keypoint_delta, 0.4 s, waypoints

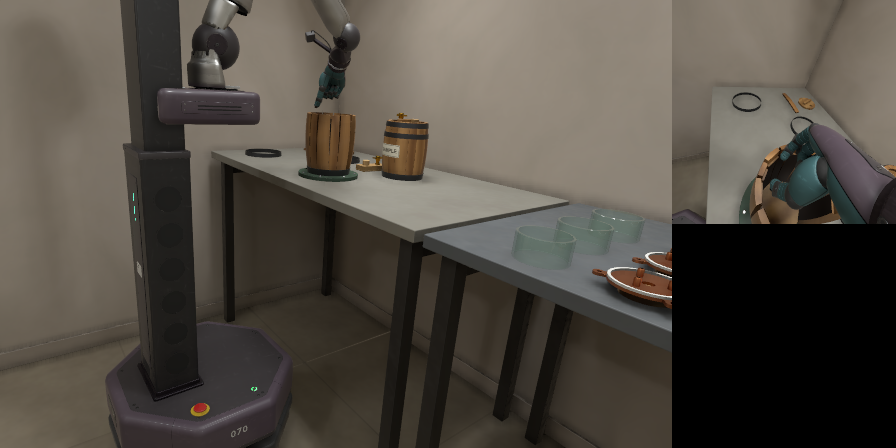R -55 40 1436, -35 94 5, 8 -2 100, 18, tips 15 24 124, 15 70 125, 6 45 64, -10 42 57, -22 41 52. Base. Camera 1073, 2 29 96, 100 -6 0

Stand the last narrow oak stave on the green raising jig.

R500486500499500490501500510t500492500i500506500m500498510r500499508l501498507 B500500500
